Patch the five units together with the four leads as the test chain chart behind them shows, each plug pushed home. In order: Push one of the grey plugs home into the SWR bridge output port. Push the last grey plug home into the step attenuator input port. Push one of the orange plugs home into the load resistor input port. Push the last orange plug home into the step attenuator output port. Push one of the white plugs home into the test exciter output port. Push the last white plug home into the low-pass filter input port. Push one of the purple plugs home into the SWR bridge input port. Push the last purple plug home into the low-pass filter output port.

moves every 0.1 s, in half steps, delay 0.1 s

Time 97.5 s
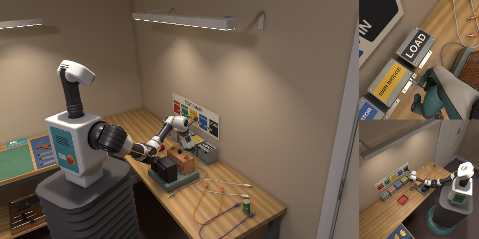C524 R501726648484571568550565443012t518528606i517566607m507543575r490540566l479539560e444689568

R499440480516464498500
R501444473515464494500t499494500i499506500
R504450468514464490500t497486505i497517507
R503454466514462490500t498482513i498526517
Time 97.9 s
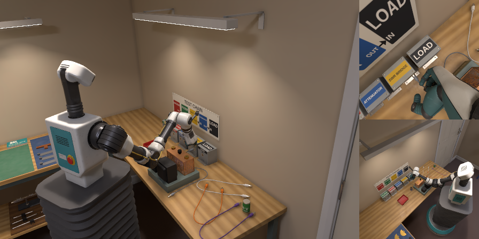C524 R501712644465562570564571469014t518526606i517567607m507543575r490540566l479539560e448692563

R504458462513462488500t499474517i499530515
R505462457510462485500t501474511
R506466453508464483500i501510500
R507468450505464482500t499492499i500504499
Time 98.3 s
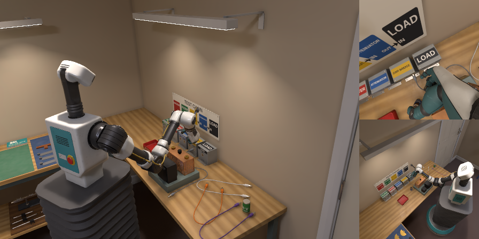C524 R502705637454560566573568490054t516502623i515599625m507543575r490540566l479539560e453696556

R507472450504464482500t499496499
R509472448503464481500
R509474448503466481500
R506476447501466479500
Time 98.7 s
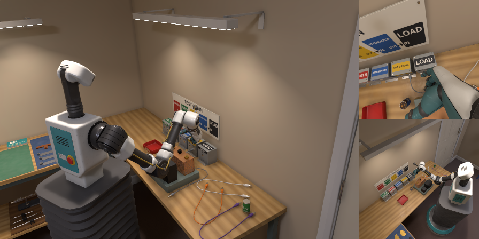C524 R504699626446565554581556514071t515488623i515605624m507543575r490540566l479539560e460697548

R506478447499464480500
R504480447499464480500
R504484445497464480500
R504486445494464479500
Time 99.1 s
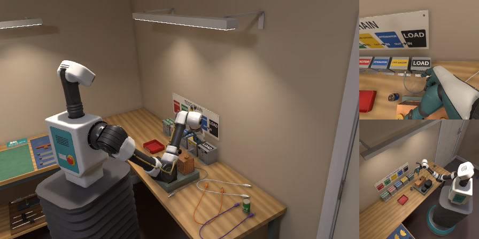C524 R506696615444572541583545534071t515488623i515605624m507543575r490540566l479539560e467698538

R504488445494466479500
R502490446493466481500
R500490446493464483500
R498492449491464484500
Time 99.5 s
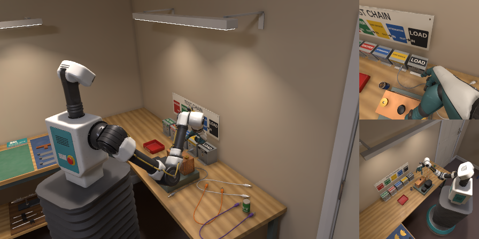C524 R507694603447581525578535552071t515488623i515605624m507543575r490540566l479539560e473697528

R497494449491464484500
R495496450489464484500
R494498448489464484500
R494498448490462486500
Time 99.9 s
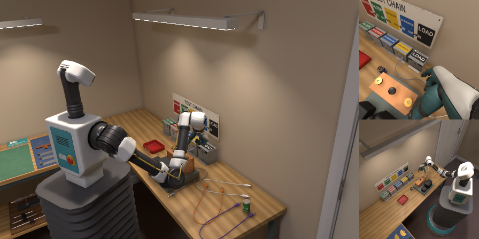C524 R507694594452587509568531566071t515488623i515605624m507543575r490540566l479539560e479694519

R493500450489462489500
R491502453489462491500
R489504453489462491500
R489504453490462492500
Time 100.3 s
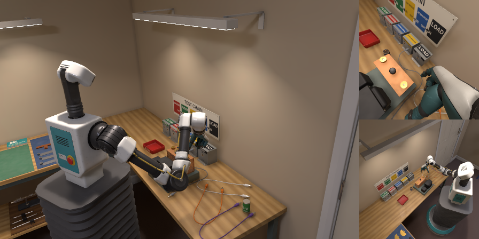C524 R507695582461592489550531581071t515488623i515605624m507543575r490540566l479539560e483691510

R487506454488462495500
R488508456489462497500
R484512457491462496500
R485512459491460498500
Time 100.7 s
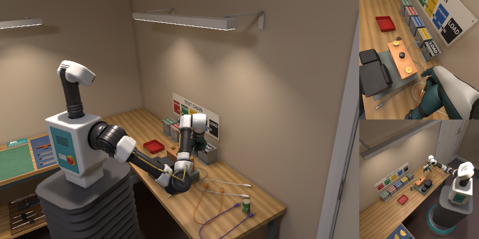C524 R505697572470592473529535589071t515488623i515605624m507543575r490540566l479539560e486687502

R481514460492460500500
R481516460491460505500
R479518460493460506500
R477522463494462508500
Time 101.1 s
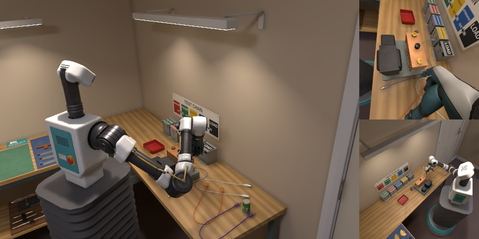C524 R503700563480590461504540591071t515488623i515605624m507543575r490540566l479539560e487684494

R474524466496462509500
R473526468499462513500
R473528470502462514500
R473530470502462516500
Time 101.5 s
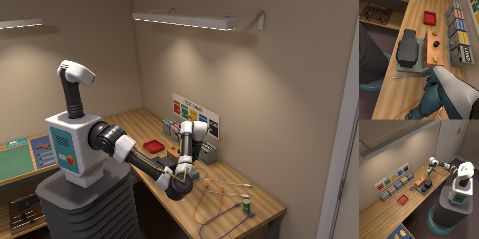C524 R498705555485588454477542588071t515488623i515605624m507543575r490540566l479539560e487681487

R470534473505464517500
R470538475508466521500
R469544479512470522500
R470550481516472522500
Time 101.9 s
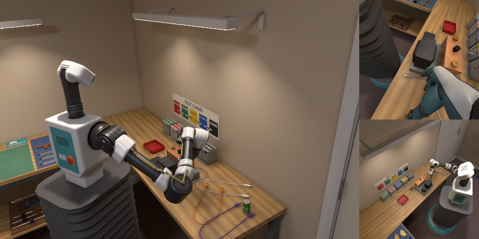C524 R493712550487587453451535580071t515488623i515605624m507543575r490540566l479539560e486679482

R471554485522476521500
R475558490527480522500
R480560495530484519500
R487558499531490516500
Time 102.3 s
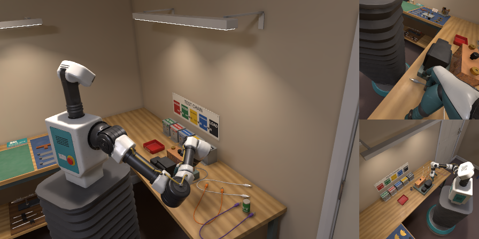C524 R488724547481591463434516573071t515488623i515605624m507543575r490540566l479539560e483679476

R492538500523494508500
hold
hold
hold
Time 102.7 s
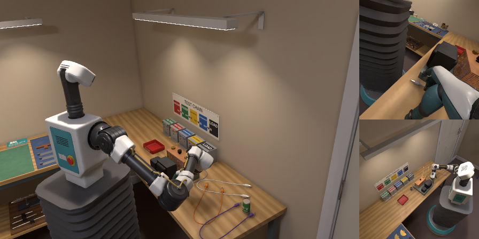C524 R486732547476594476429500571071t515488623i515605624m507543575r490540566l479539560e481680473

hold
R501498502
R499498504
R499498504
hold
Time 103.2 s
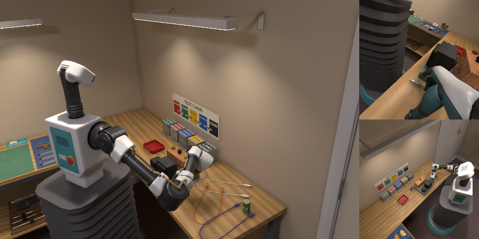C524 R486732547476594476429500571071t515488623i515605624m507543575r490540566l479539560e481680474

hold
hold
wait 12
R493518504
R487538506
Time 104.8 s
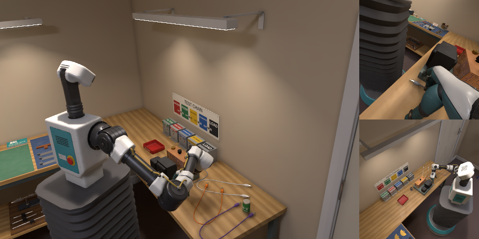C524 R486732547476594476429500571071t515488623i515605624m507543575r490540566l479539560e481680474

R487546506
R493542506500500500500
R497534505
R499524502
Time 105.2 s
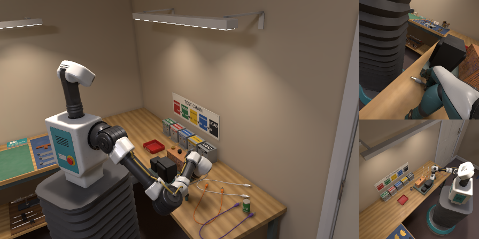C524 R484741548475594476429500571071t515488623i515605624m507543575r490540566l479539560e475689477

R498512501
R499504498
R506498492500498500500
R514496484500496500500
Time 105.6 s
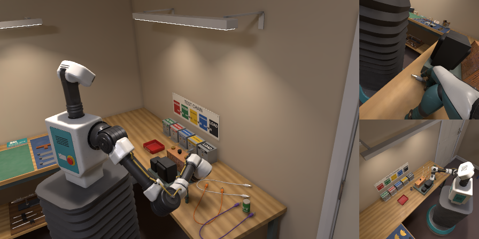C524 R484744548475594476429500571071t515488623i515605624m507543575r490540566l479539560e473692479

R521496478500494500500
R524498473
R524498473500496500500
R522498475500494500500
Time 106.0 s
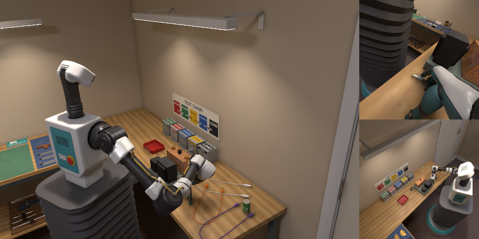C524 R489744543476594475427499569072t515488623i515606623m507543575r490540566l479539560e475689477

R519496480500494500500
R515496488
R509496494499498498500
R500494500t500511502i500490502
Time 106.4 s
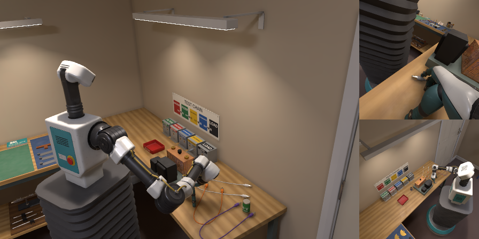C524 R493744540477594475425499566072t515488623i515606623m507543575r490540566l479539560e478686476

R495480504t500516500i500482497
R494464508t500516498i500483496
R489460511500498500500t499512493i500486487
R485468512t500512485i501488486
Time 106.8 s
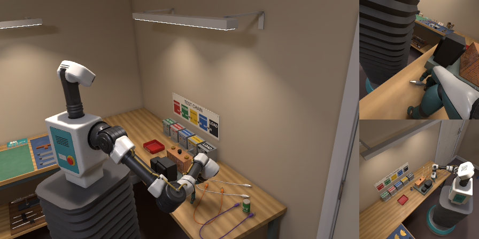C524 R492740540478594474425500566045t516504622i515587621m507543575r490540566l479539560e479683475

R481482513502498499500t500510486i501489489
R483492515t501511489i501490495
R481500515501498498500t501511496i501491499
R481502515t501507499i501495500
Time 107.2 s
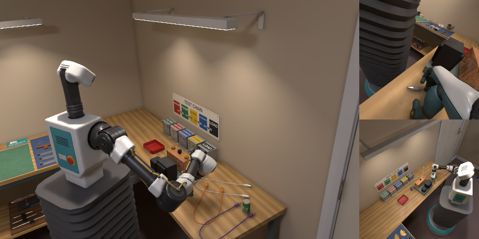C524 R489737543478594475424500565024t516518607i517572608m507543575r490540566l479539560e480682475

R481502513502498499500t501503500i501497500
R483502513502498499500i500499500
R483502513
R483502515501498498500t500503500
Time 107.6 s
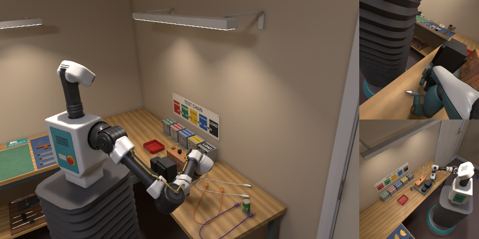C524 R486738546479595475423500564017t517524607i517568608m507543575r490540566l479539560e478686476

R488502509t500503499i501496499m500500499r500500499l500500499
R493504506i500499500r499500500
R498504501t500504498i501496498r500500499
Rt500501500i500502500m499500500r500500501
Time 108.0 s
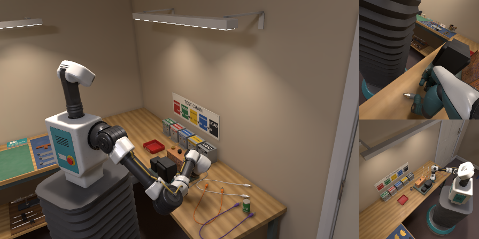C524 R484739547480595476423500563013t517527606i518565608m507543574r490540566l478539559e475689477

R498498501
Rl500500501
hold
Rt500499500
hold
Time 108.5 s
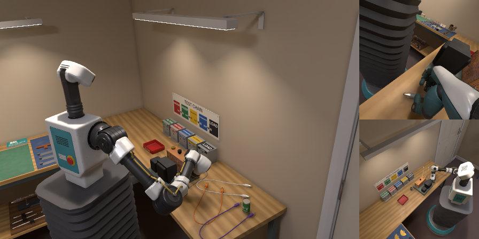C524 R484740547480595476423500563013t517527606i518567607m506543574r490540566l478539560e475689478

R502510499500494500500
R507530496500484500500
R507540496500484500500
R503536497500490500500
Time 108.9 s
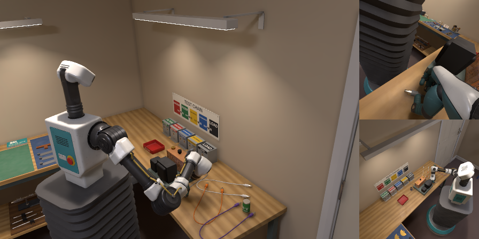C524 R485744546482595475419500558013t517527606i518567607m506543574r490540567l478539560e473692480

R499524498
R498516501
R498508501
hold
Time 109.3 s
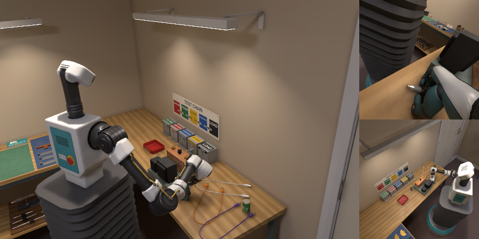C524 R486749546482595474417500556013t517527606i518567607m506543574r490540567l478539560e470697484

R498500501
Rt500504501i500495501
hold
Ri500495500
Rt500503500i501495500
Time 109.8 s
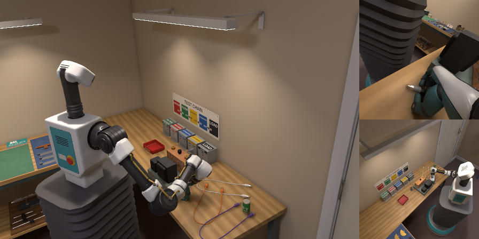C524 R486749546483595474417500556009t518529606i518563608m506543574r490540567l478539560e470697484

Ri501495500
Rt500503500i501495500
Rt499503500i500495500
Rt500503499i500496498r500500499l501500499
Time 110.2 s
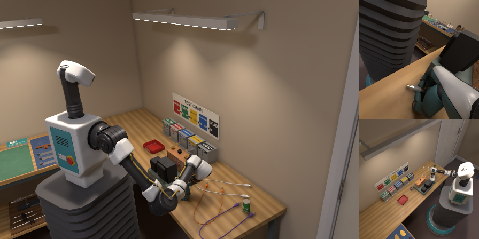C524 R486749546482595474417500556004t518531606i519559608m506543574r490540567l478539560e470697484

Rt501513493i502487492m501501498r500500497l501500498
Rt503522487i505480485m501500497l501500497
Rt503523485i505479484m500500497r500500497
Rt503524485i505478484m500500497r500500497l501500497
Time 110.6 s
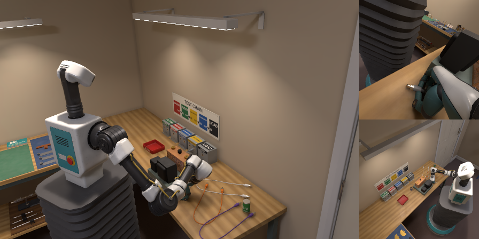C524 R486749546482595474417500556001t518534605i519557606m507543571r490540564l479539558e470697484

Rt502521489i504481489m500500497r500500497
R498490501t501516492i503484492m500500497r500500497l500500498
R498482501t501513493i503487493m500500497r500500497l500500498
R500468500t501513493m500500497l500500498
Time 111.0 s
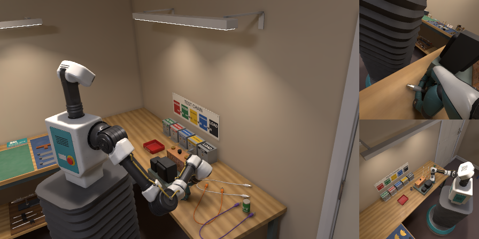C524 R486748546482595474417500556001t518534606i519557608m506543568r490540561l479540555e470697484

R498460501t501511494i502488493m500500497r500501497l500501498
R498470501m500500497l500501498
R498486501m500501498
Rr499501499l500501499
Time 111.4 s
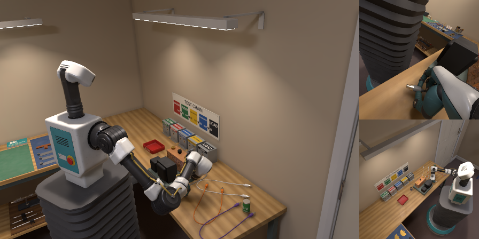C524 R486743546483595474417500556001t518534606i521557608m507543564r490541557l479541552e473693482

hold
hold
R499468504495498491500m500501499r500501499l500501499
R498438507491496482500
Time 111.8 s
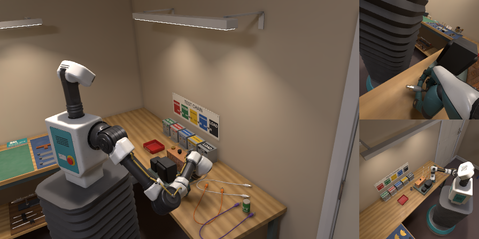C524 R486742546483595474417500556001t517534606i521557608m506544563r490541557l478541551e473693482

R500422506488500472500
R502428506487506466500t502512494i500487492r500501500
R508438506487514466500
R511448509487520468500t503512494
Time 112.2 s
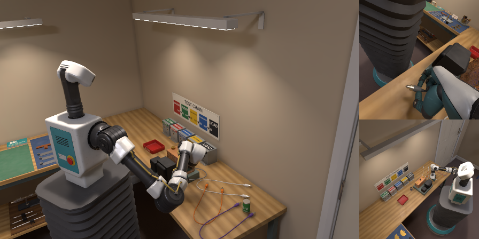C524 R487729547501594467420521556002t517534606i520557608m506545562r490542556l478542551e477689480

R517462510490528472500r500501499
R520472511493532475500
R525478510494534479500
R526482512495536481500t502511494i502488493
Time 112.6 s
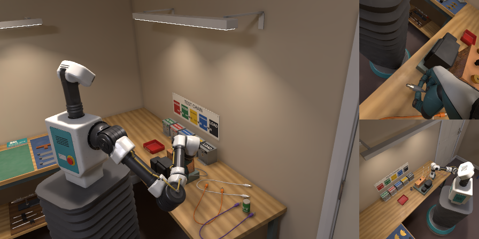C524 R491722548511591460438538568002t518534606i519557608m506545562r490543555l478542550e479687480

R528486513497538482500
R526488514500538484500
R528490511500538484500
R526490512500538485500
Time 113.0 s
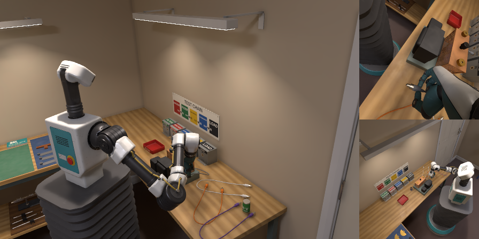C524 R496719550511589456459544580002t519534606i520557608m506545562r490543555l478542550e479688482

R526490512500538485500
R525488514503538487500
R525488514503540487500
R523488517505540488500
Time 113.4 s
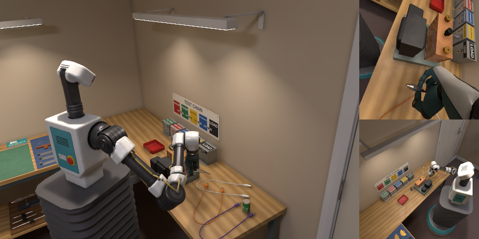C524 R502718553506589454489546588002t519534606i520557608m506545562r490543555l478542550e478689484

R521488517508540490500
R521488517508538490500
R520488519508538490500
R518488522510538491500
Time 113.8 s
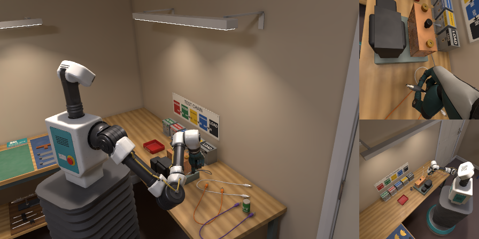C524 R506716555501590457513543589002t519534606i520557608m506545562r490543555l478542550e478691486

R516488522512538491500
R518488520512538492500
R516488521512538492500
R516488521513538494500
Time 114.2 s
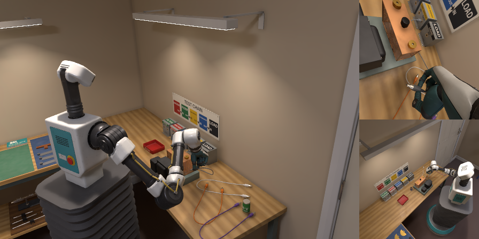C524 R511714560495594465542533584002t519534606i520557608m506545562r490543555l478542550e476694489

R516488522515538494500
R516488522515540494500
R516488522515538496500
R516488522515538496500
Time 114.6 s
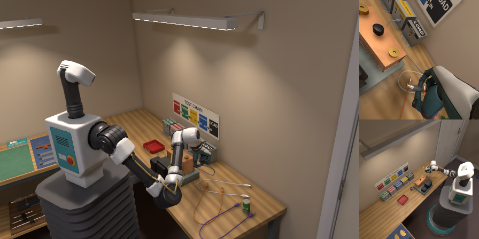C524 R514712565490597477564524573002t519534606i520557608m506545562r490543555l478542550e474697493

R516486522517536495500
R516488522518536497500
R516486522518538497500
R517486524518538497500
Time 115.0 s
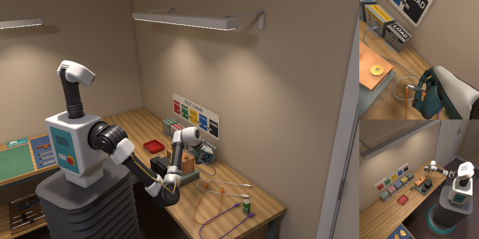C524 R518711570488599492581515557002t519534606i520557608m506545562r490543555l478542550e472699498

R518486526518536499500
R519488526518536499500
R519486526518536499500
R520486528520536499500
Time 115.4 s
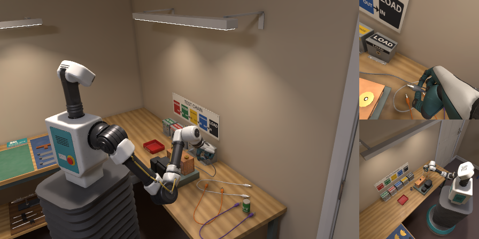C524 R521709575488599505592509539002t519534606i520557608m506545562r490543555l478542550e470702504

R523486531521536501500
R523488533521536501500
R529488538519534503500
R528490542518530504500
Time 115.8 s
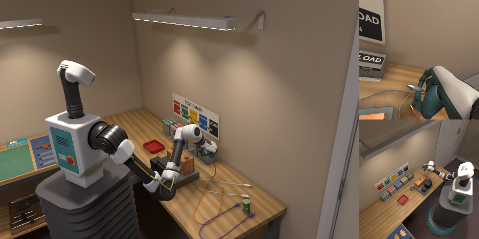C524 R527706582491597524599506513002t519534606i520557608m506545562r490543555l478542550e467704512

R520492530511520503500
hold
R498496501
hold
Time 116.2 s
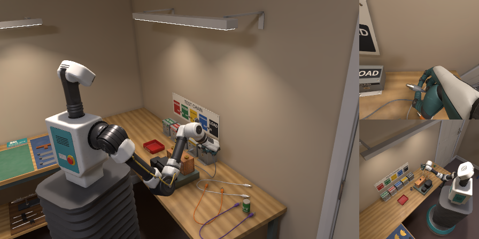C524 R531706587492595531600508501002t519534606i520557608m506545562r490543555l478542550e467703520

hold
R498496501t501510495i501487492
hold
B503506500
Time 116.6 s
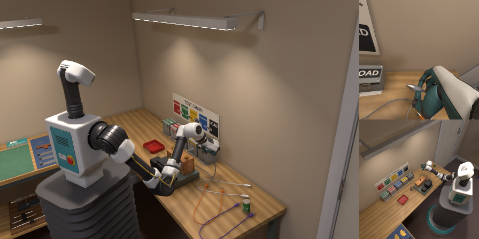C524 R531706587493595531600507501002t519534606i520557608m506545562r490543555l478542550e466704520

B507516500
B513527500
R491496511499500498500 B518538500
B522547500
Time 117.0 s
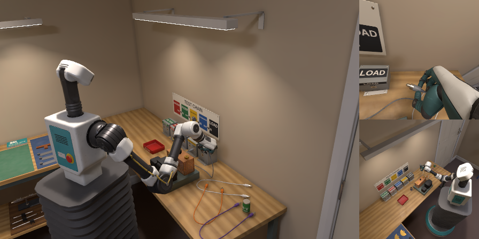C524 R526705594493595531600507502002t519534606i519557608m506545562r490543555l478542550e463704527

R497498505 B524553500
B526557500
R501498498 B527558500
B527557499
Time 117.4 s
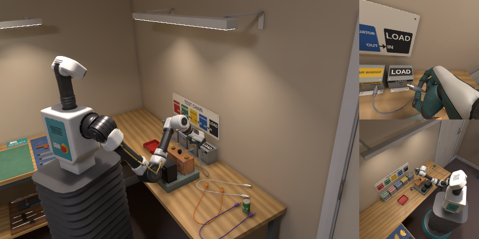C524 R512705617493595531600507502002t519534606i519557608m506545562r490543555l478542550e449704547

B525555499
B523550500
B520543500
B516533500
